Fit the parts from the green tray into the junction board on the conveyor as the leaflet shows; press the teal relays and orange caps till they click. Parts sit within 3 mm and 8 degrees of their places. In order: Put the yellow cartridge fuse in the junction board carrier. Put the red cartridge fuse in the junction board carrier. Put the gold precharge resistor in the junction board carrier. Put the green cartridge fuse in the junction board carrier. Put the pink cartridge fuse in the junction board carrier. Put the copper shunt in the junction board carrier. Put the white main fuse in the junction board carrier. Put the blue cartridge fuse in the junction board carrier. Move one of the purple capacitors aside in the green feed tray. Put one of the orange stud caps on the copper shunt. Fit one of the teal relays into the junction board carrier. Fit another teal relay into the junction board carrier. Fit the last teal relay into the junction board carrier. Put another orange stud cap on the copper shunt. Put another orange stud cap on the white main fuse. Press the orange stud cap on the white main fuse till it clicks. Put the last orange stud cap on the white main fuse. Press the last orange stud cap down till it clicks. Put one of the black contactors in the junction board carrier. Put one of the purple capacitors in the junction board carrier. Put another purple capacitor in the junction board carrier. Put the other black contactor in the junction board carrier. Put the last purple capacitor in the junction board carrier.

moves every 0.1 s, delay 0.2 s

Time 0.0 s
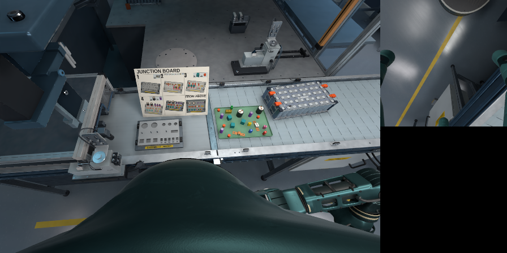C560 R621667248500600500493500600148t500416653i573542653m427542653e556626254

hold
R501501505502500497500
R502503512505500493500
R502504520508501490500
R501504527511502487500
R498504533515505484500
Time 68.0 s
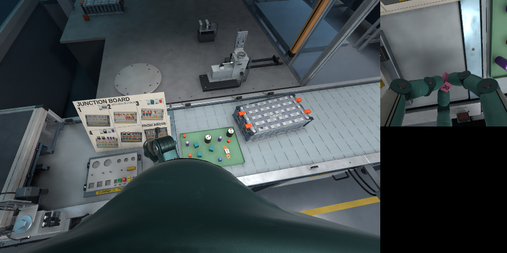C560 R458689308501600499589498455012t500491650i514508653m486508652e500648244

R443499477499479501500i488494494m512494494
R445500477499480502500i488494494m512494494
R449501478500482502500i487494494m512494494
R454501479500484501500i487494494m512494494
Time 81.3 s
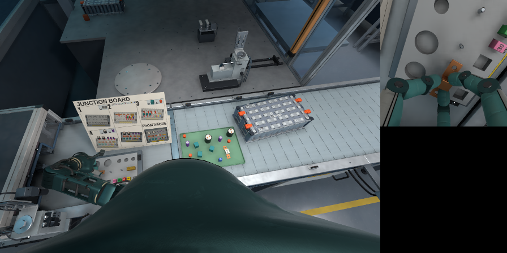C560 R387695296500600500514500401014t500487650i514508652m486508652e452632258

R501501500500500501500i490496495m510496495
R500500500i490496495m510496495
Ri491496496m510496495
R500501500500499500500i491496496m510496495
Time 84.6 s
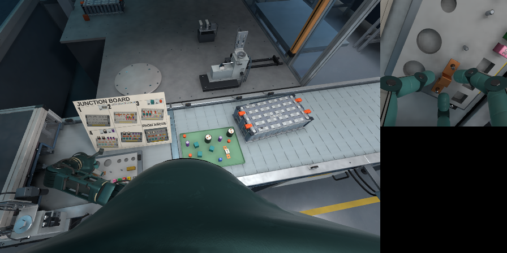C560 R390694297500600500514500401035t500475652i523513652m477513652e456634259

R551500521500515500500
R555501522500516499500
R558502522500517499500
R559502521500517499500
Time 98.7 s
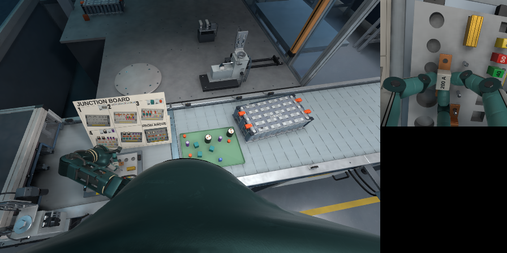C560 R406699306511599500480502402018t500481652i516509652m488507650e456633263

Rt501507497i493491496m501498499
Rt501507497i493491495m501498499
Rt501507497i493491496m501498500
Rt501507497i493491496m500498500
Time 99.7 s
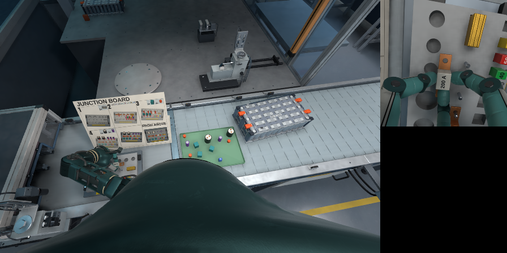C560 R405700306511599500480502402020t500479652i518510653m487507650e456633263

R501498500499495501500t500495500i505503500m492504501
R502497500500491502500m492505502
R503498499500487504500
R504499499499484505500
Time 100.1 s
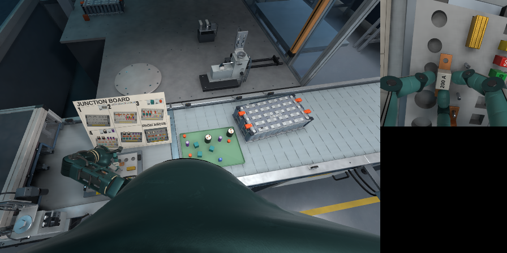C560 R406699306509600500489501401031t500475652i521512652m481511651e459636261

R504500499499484505500
R503501500499485504500
R502502500499489503500
R501502500500494502500
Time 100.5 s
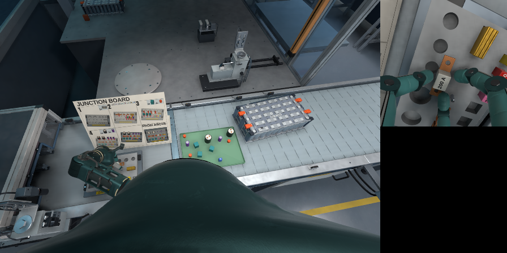C560 R407699305503600500509500400035t500474652i523513652m478513652e467640259

R500501500500497501500
hold
hold
Rt500502500i498499500m502499500
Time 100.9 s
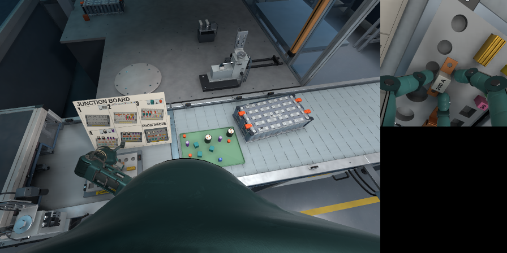C560 R407699305500600500518500402035t500474652i523513652m478513652e469641259

Rt500504500i496498500m504498500
hold
Rt500504500i496498500m504498500
Rt500504500i496498500m504498500
Rt500501500i496498500m504498500
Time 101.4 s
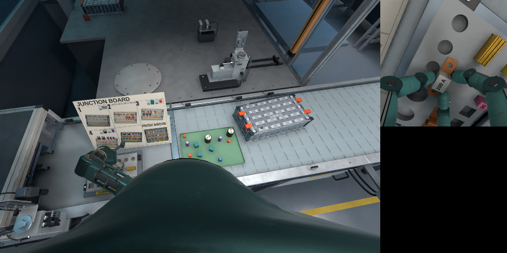C560 R407699305500600500518500402028t500478652i520511652m481511652e469641259

Ri498499499m502499499
Rt500504498i494496497m506496497
R500499500t500508497i491494495m509494495
R500493500
R500487498i493496497m507496497
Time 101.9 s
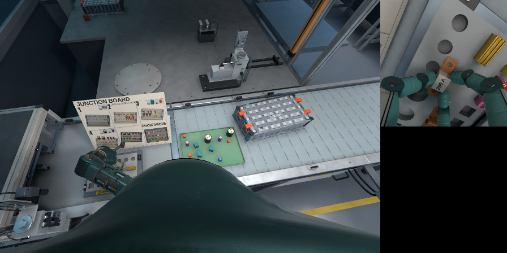C560 R407699305500600500518500402024t500478652i518510652m483510652e469641259

R501484493t500505498i496497498m502499499
R503485488500501500500
R503491485500502500500i496497498
R503499484i496497498
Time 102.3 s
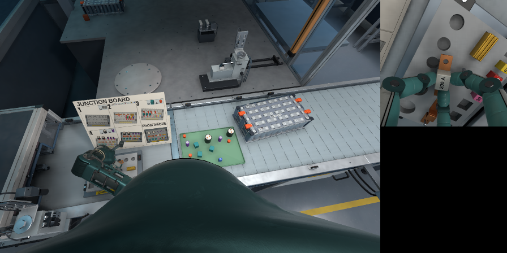C560 R407694303500600500518500402019t500480652i516509651m487508651e470642257

R502506488500501500500
R501508495
R500506499
R500502500i497496498m502498499
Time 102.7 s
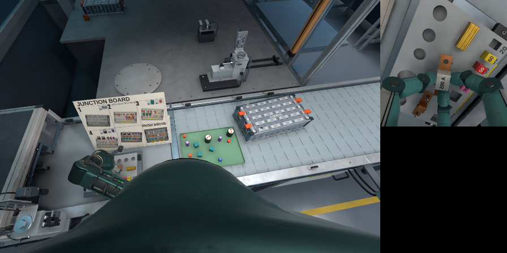C560 R408694298500600500516500401019t500480652i516509651m487508651e472643255

Ri497496498m502498499
Ri497496498m502498499
R500500500500501500500i497496498m502498499
R500500500500506500500i497496498m502498499
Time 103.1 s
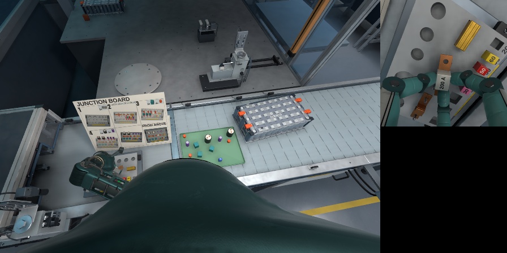C560 R408695298500600500516500401019t500480652i516509651m487508651e472643255

R499499500500512500500i497496498m501498499
R497499501500515499500i497496498m501498499
R497500501500516499500i497496498m501498499
R498500500500516499500i497496498m501498499
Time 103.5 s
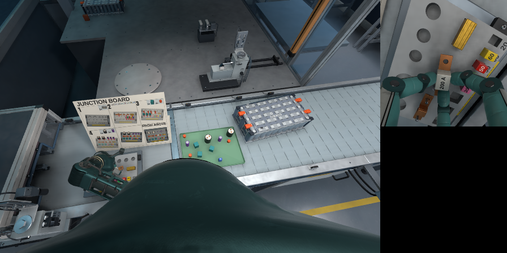C560 R408695298500600500504500400019t500480652i516509651m487508651e469642256

R498500500500514500500i497496498m501498499
R499499500500508500500i497496498m501498499
R500499500500503500500i497495498m501498499
Ri497495499m501498500
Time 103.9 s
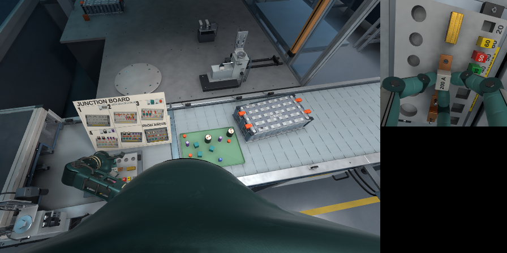C560 R407695298501600500482500402019t500480652i516509651m487508650e465640257

Rt500505498i497495499m501498500
Ri497495499m501497500
R500501500500501500500i497495498m501497499
R501502501499501501500i496495498m501497499
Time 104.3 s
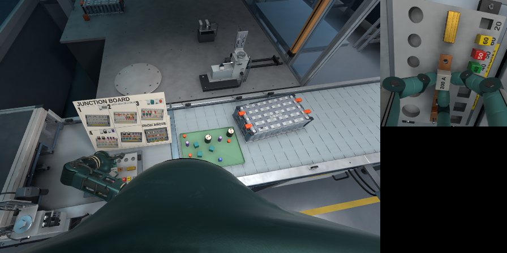C560 R407695298501600500481500402019t500481652i516510652m487508651e465640257

R501502501i496495498m501498499
R500502500i496495498m501498499
Ri497495498m501498499
R499501500i497495498m501498499
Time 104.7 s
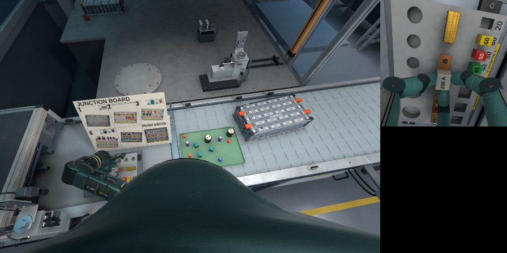C560 R407696298500600499480499402019t500481652i516509652m487508651e465640257

R500503500i497495498m501498499
R500505500i497495497m501498499
R501506500i497495497m501498499
R500505500i497495498m501498499
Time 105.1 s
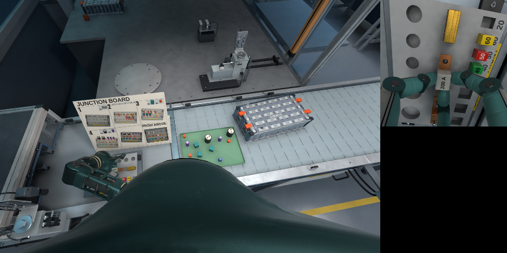C560 R407697298500600499480499402019t500481652i516510652m487508651e465640257

Ri497495498m501498499
Rt500505498i496494498m500498500
Rt500506497i495493497m501498499
Rt500507497i494492497m502497499
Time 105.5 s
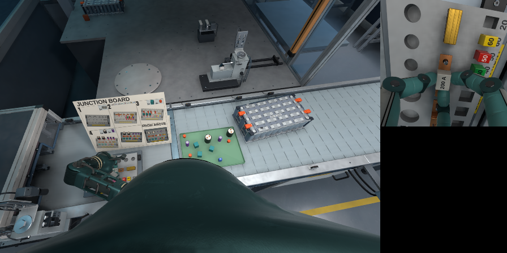C560 R407698298500600499480499402019t500481652i517510652m488507650e465640257

Rt500505498i495494498m502497500
Rt500502499i499498499m500499500
Rt500499500i501500500m499500500
R500501499t500498500i501501500m498501500
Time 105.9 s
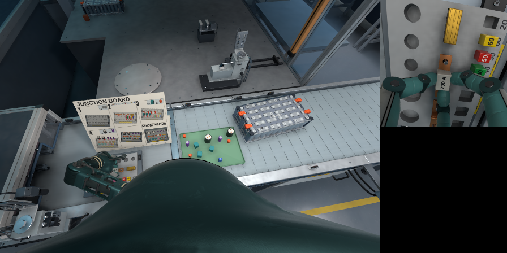C560 R407698298499600499480499402018t500481652i516509652m488507650e465640257

R500500499t500498500i502501500
R500499500
R500498500m498501501
R500497500m498501501
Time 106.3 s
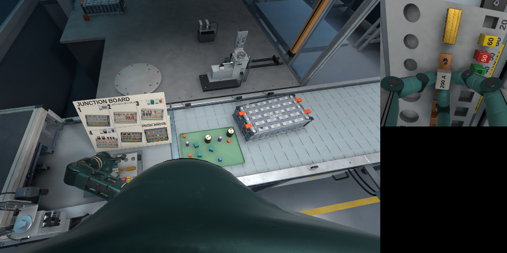C560 R407698298500600499480499402022t500478652i518510652m487507650e465640257

R500496501m496502501
R500494501m496503501
R500491500t500499500i501501500m496503501
R500486500m497502501
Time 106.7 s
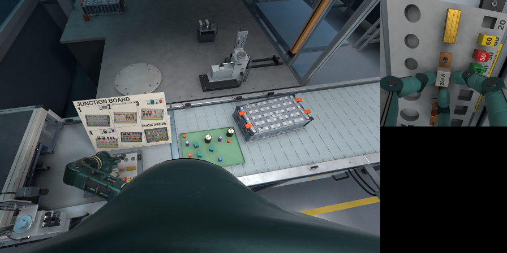C560 R407696298500600499480499402025t500478652i519511652m484510651e465640257

R501483500t500499501m498501501
R501489500
R500496500
R500500500
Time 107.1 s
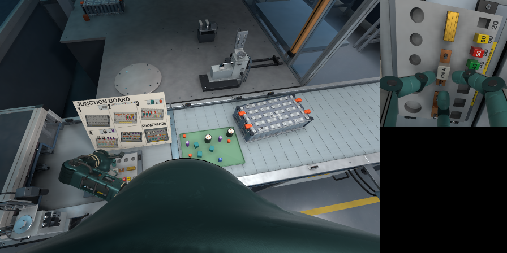C560 R407691298500600499480499402029t500477652i520511652m481511652e465640257

hold
hold
hold
R508498501500502500500t500501500i499500500
R517496502500503500500
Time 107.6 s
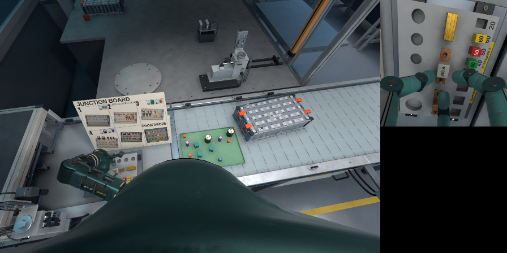C560 R407691298500600499480499402029t500477653i520512652m481511652e465640257

R527497503500504500500
R535499504500506500500
R543500505500507500500
R549500506500507500500
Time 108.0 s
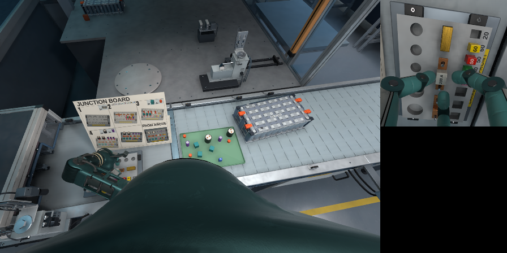C560 R418690299500600499474499403028t500478653i519511652m481511652e473643256

R556500506500509499500
R560500507500510499500
R562500507500510499500
R563500507500510499500
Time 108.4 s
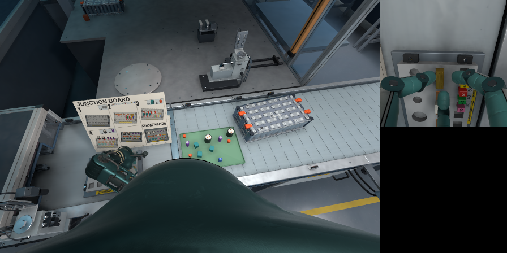C560 R438689301500600499463499407028t500478653i519511652m481511652e489647251

R564500507501510499500
R564500507501510499500
R564500508500510499500
R564501508500510499500
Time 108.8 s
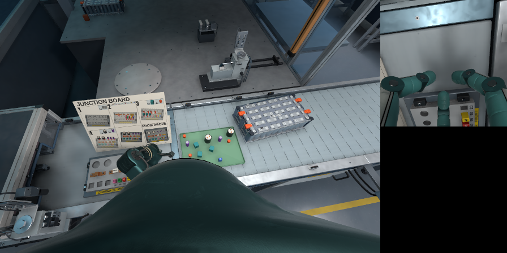C560 R469689305499600500448499414028t500478653i519511652m481511652e502648241

R564501508501510499500
R564500508501510499500
R564500508501510499500
R562500508501510498500
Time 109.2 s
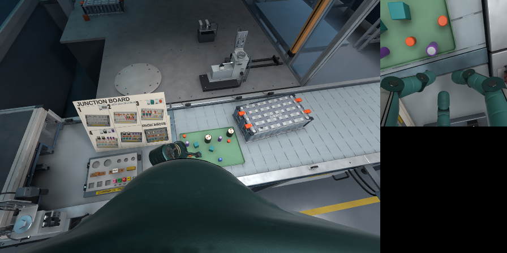C560 R494689307499600499437499422028t500478653i519511652m481511652e503647233

R558500508500509498500
R554500508500508499500
R548500507501507499500
R542501506501507499500
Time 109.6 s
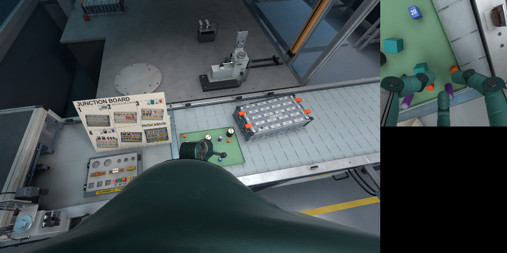C560 R520689310499600500427499432028t500478653i519511652m481511652e499648236

R535502505500506499500
R528503504500504499500
R520505503500503499500
R513507501
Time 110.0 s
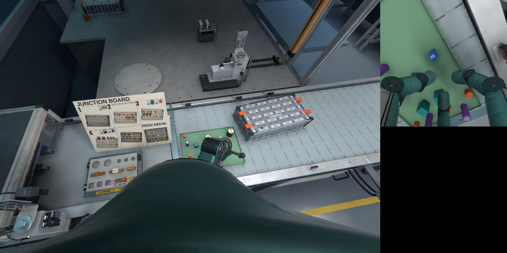C560 R537690312499600500421499439028t500478653i519511652m481511652e499648242

R506505501500501499500
hold
hold
hold
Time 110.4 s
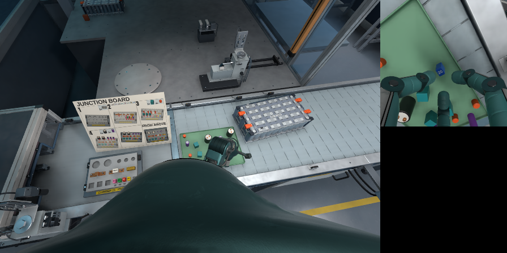C560 R541692313500600500419500441028t500478653i519511652m481511652e500648244

R500508501
R499517501
R499522501500501500500
R500522500
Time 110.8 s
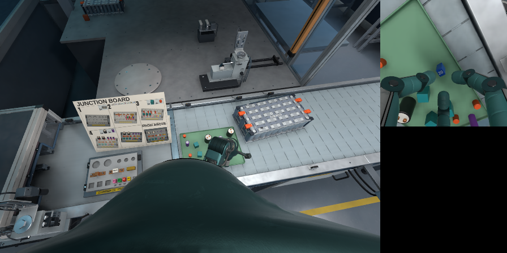C560 R541696313500600500419500441028t500478653i519511652m481511652e500648243

R500518500
R500513500
R500506500
hold
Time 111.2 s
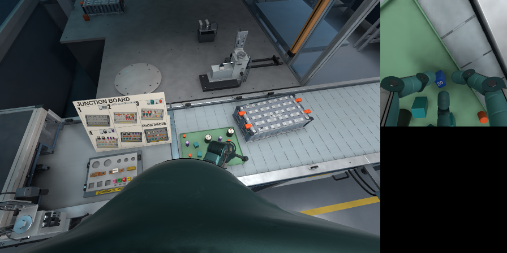C560 R541704313500600500419500442028t500478653i519511652m481511652e500648243

R500500500
hold
Rt500503500i498499500m502499500
Rt500505500i493496500m506496500
Rt500505500i491495500m509495500
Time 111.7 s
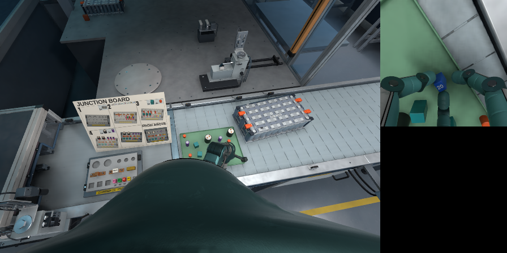C560 R541704313500600500419500442026t500479653i518511652m481511652e499648243

Rt500505500i496498500m504498500
Rt500501500i496498500m499500500
Rt500505498i497499498m504498498
Rt500507496i493496496m509495495
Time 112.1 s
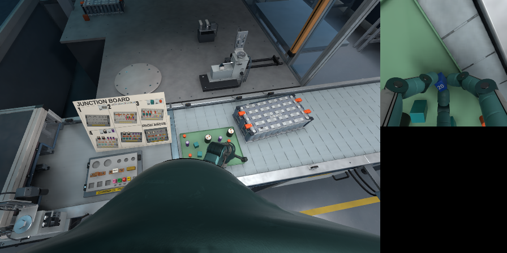C560 R541704313500600500419500442017t500482653i512507652m484509653e499648243

Rt500509495i491495494m513493493
R500499500t500508496
R500492500i496498497
R499483500500499500500t500507497i498499499m510494495
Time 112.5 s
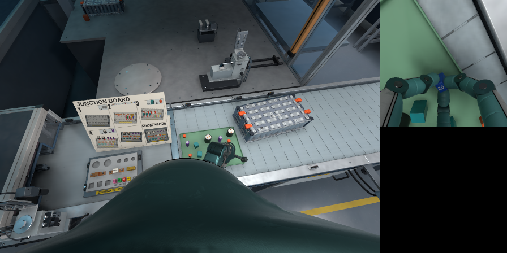C560 R541704313500600500419500442011t500484652i507504649m486508652e499648243

R495476500500497500500t500505498i499500500m508495496
R488474500500495500500
R475479499500489500500
R462487499500482500500t500507497i497499498m509495495
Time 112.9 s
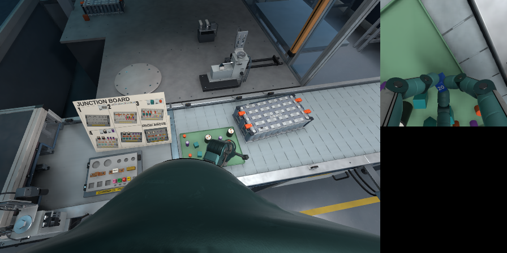C560 R537694313500600500422501437012t500483652i508505650m486508652e499648242

R452495499500478500500i496498498m510494495
R445499498500476500500t500508496i495498497m511493494
R442500497499476501500
R441500496499476501500i496498498
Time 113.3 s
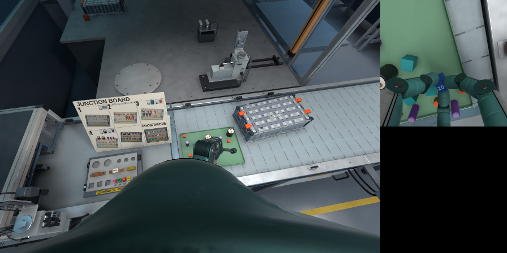C560 R519691313501600500444501417012t500483652i508504649m486508652e498648234

R440501494500476501500
R440501492500476501500
R440501490500476502500
R441500488500477502500
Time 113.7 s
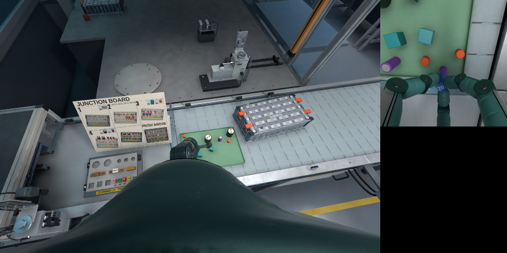C560 R493691310502600500477501403011t500484652i508504649m486508652e503647230

R442500485500477501500
R442501484499477501500
R443501482499477502500
R446501481499477502500
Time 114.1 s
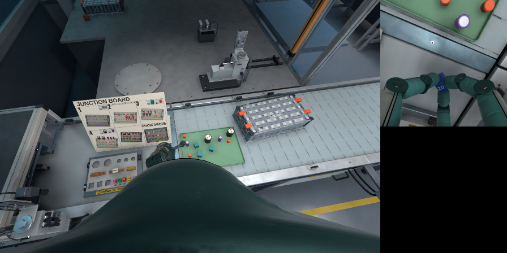C560 R465691303502600500516500401011t500484652i508504649m486508652e507647234

R451500481499478501500
R456500482500479501500
R461501484500481501500
R466502486499484501500
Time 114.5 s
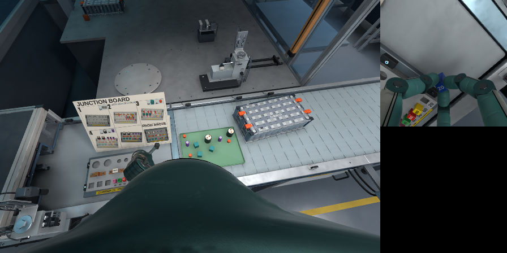C560 R447692296501600501543500410011t500484652i508504649m486508652e505648240

R472504489499487501500
R478506491499489501500t500507497i498500499m509494495
R487509494500493501500t500505498i499501500m508494496
R495510498500497501500i499501500m508494496
